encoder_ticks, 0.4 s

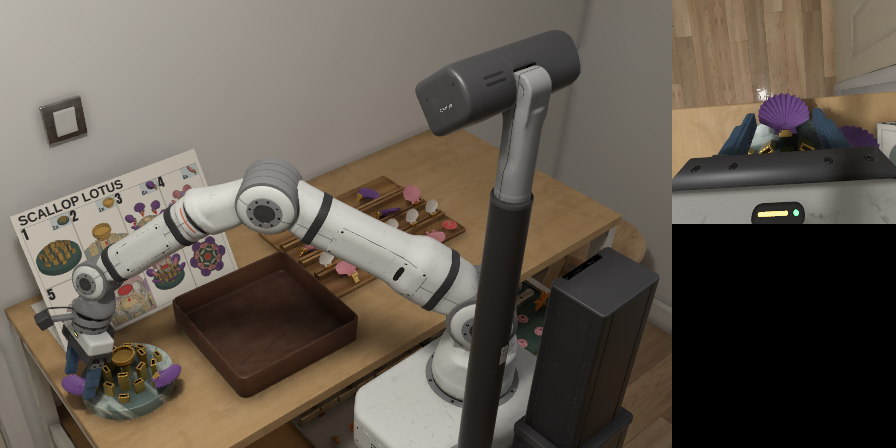R joints -43 55 73 22 40 -61, 546 533 74, 1 34 -94, 100 -2 0, 70. Torso joints 512. Base. Camera -575 844 1205, 62 -52 -59, -64 -77 0
1554,2674,2874,2297,2506,1358,70,512,0,0,2048

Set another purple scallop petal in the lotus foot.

1610,2576,2976,2309,2521,1318,70,512,0,0,2048
